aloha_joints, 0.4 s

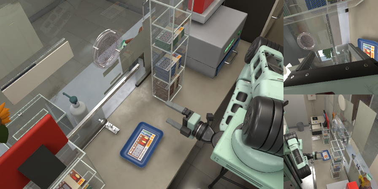R joints 74 103 14 144 -69 -96 23, 525 -179 173, 100 -3 -7, -7 0 -100, 110. Torso joints 973. Camera 292 243 957, 39 -45 -81, -80 -59 -6
[1.300, 1.791, 0.244, 2.505, -1.196, -1.678, 0.407, 1.00, 0.973]

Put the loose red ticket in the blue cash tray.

done
